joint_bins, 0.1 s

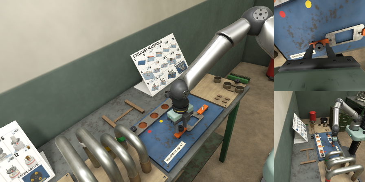R joints 17 51 62 111 -57 56 -96, 462 229 45, 0 0 -100, -18 -98 0, 42. Torso joints 535. Base. Camera 133 662 675, 67 -47 -58, -66 -74 -16

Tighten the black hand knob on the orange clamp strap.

128 128 128 128 128 128 128 8 128 128 128 128
